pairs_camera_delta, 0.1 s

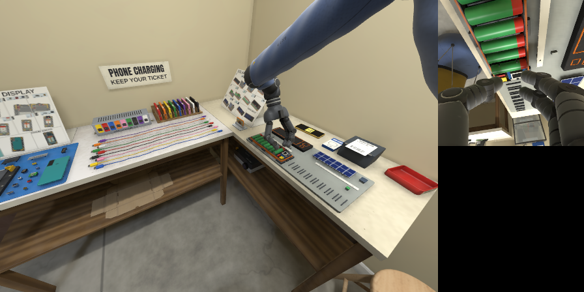R 286 -9 682, 25 95 17, 95 -27 14, 27, tips 0 -25 176, 15 25 178, -15 25 178. Camera 475, 0 -80 -60

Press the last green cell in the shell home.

position x=+0 y=+4 z=+3 rotation rx=+0.0 ry=+0.1 rz=+0.1 grip=+2 thumb thumb_x=+0 thumb_y=-2 thumb_z=+0 index index_x=+0 index_y=+0 index_z=+0 middle middle_x=+0 middle_y=+0 middle_z=+0
